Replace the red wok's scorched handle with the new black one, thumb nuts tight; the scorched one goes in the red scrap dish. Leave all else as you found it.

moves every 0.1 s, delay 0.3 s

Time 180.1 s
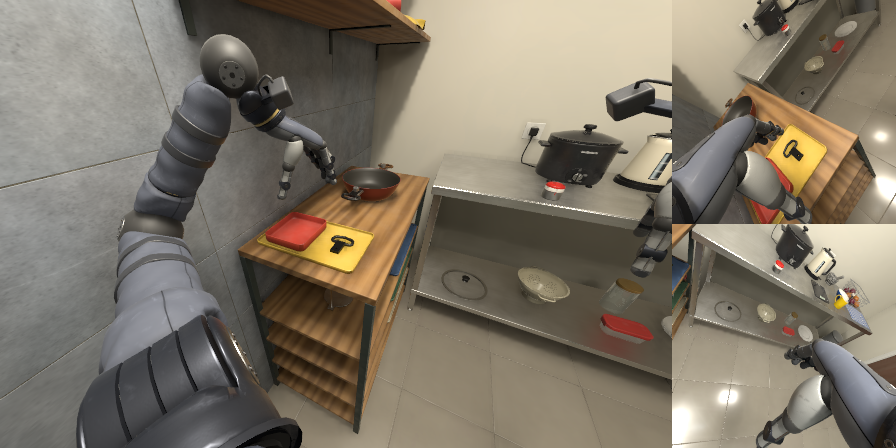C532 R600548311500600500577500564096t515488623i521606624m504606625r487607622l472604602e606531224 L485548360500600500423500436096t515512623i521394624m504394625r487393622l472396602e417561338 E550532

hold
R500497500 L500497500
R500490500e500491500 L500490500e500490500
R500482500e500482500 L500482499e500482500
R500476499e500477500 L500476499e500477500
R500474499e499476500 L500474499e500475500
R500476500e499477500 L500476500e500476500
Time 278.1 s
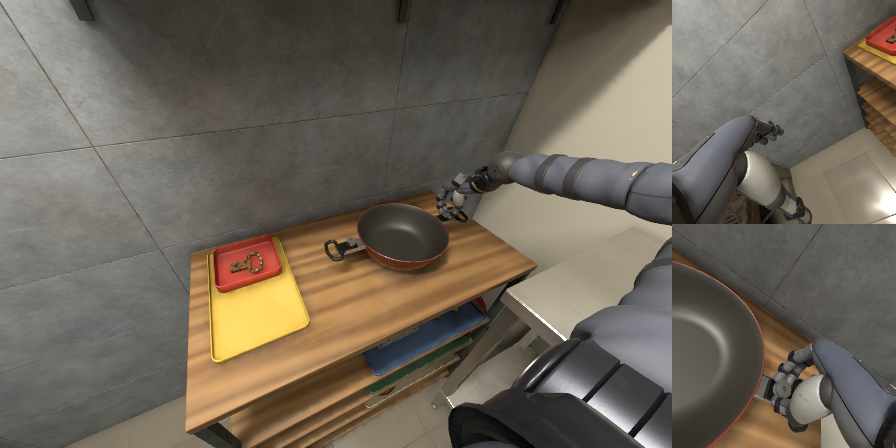C540 R583609397500600500484500599016t514531624i523560624m506564625r490543556l478542551e611532302 L365568244500600500545500411096t515512623i521394624m504394625r487393622l472396602e375581171 E473539

R500500501500542500500t503514496i499494499m500490497e488503516
R501499501500548500500i499494498
R501499501500553500500
R500500501500555500500t502510497i500496498m499493497
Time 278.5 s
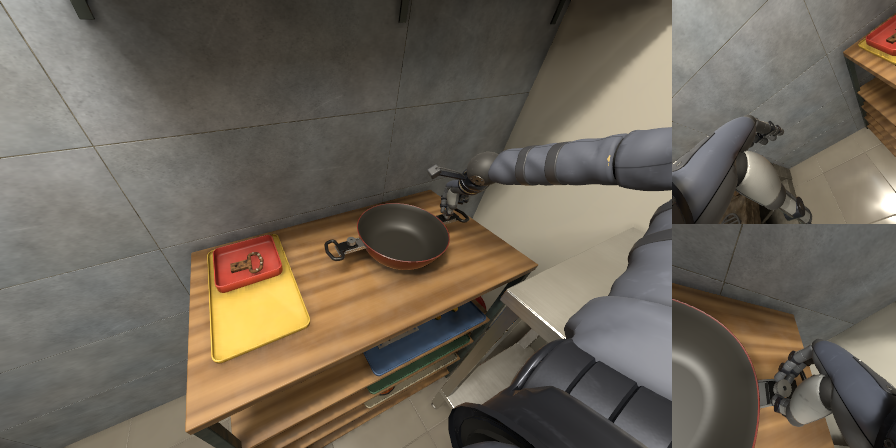C540 R583609397500600500529500596016t513532623i523561625m507565625r490543556l478542551e606527306 L365568244500600500545500411096t515512623i521394624m504394625r487393622l472396602e376581171 E473539

R500500501500555500500t502511497
R500499500500555500500t502513496m499492497
R500499500500553500500t502512496i499496499m500493497
R499500500500537500500t500505499i499498500m500497499
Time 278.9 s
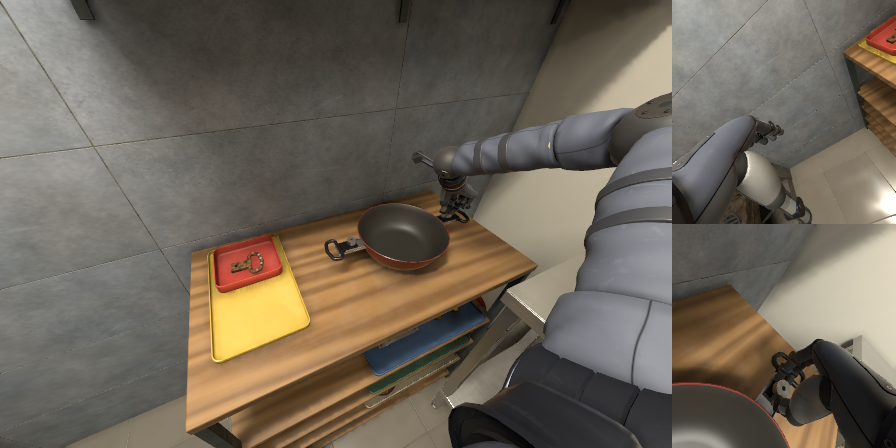C540 R584609397500600500592500539016t515532624i523561624m507564625r490543556l478542551e586525322 L365568244500600500545500411096t515512623i521394624m504394625r487393622l472396602e376581171 E473539

Rt500499500i499500500m500501500
R500499499500485501500t500497500i500501500m500501500
R501499499500460501500t500496500i500502499m500502500e528480480
R501499499500448500500t500495500i500503500m500503500
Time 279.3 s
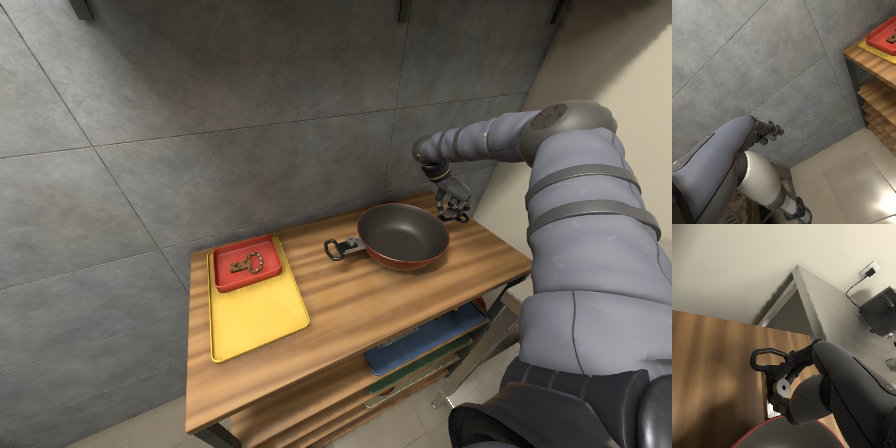C540 R584609397501600500597499478016t515532623i524562625m506565625r490543556l478542551e575530330 L365568244500600500545500411096t515512623i521394624m504394625r487393622l472396602e376581171 E473539

R500500499500445500500i500503500m500503500
R499500500500445501500t500497501i500503501r500499502l500499501
R500500500500446501500t500498501i500503501r500498506l501498505e547509466
R500501500501450500500m500501500r500498504l500498504
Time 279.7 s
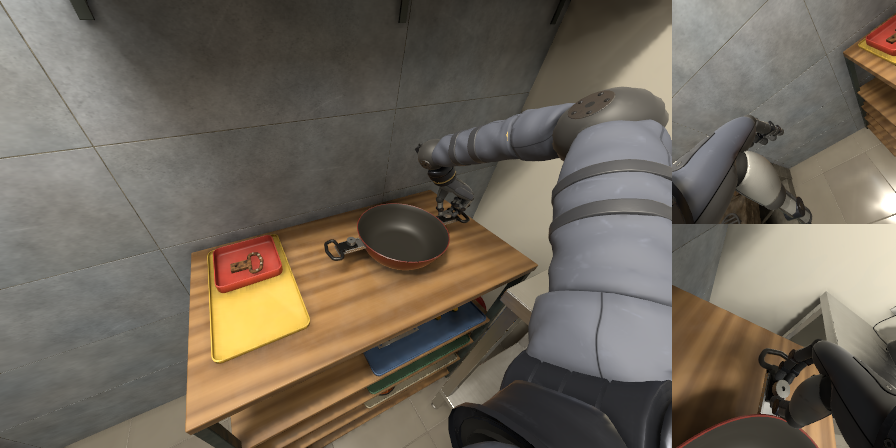C540 R584609397500600500597500524023t515528624i524564624m506567625r490543556l478542551e584524323 L365568244500600500545500411096t515512623i521394624m504394625r487393622l472396602e376581171 E473539

R499501500501455500500t500499500i500502500r500497504l501498504e531515474
R500500500500459500500r500498504l500499504
R501499500500463500500
R501500500500466500500i500501500
